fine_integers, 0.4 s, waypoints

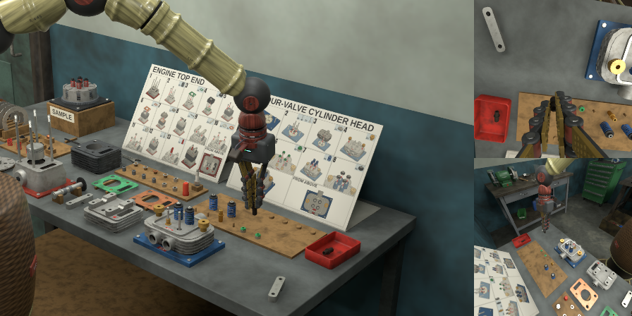R 728 50 163, 7 15 -99, -86 51 2, 7. Base. Camera 596 -1530 929, 5 92 -38, 100 -4 3
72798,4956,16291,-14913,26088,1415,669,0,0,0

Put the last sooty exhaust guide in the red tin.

88943,1550,13498,-11281,25973,1988,0,25,-1,0
